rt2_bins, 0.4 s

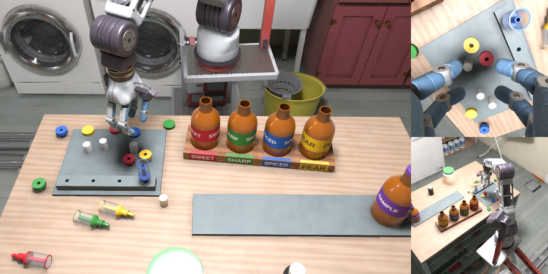R 757 -275 172, 2 1 -100, 86 -51 1, 37, tips 19 -27 147, 18 26 146, -18 26 147, -18 -26 146. Base. Camera 1468 -141 862, -68 6 -73, 8 100 1

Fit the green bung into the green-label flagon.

0 145 62 102 128 129 137 216 128 132 127 128 125 127 128 125 127 128 131 127 128 128 128
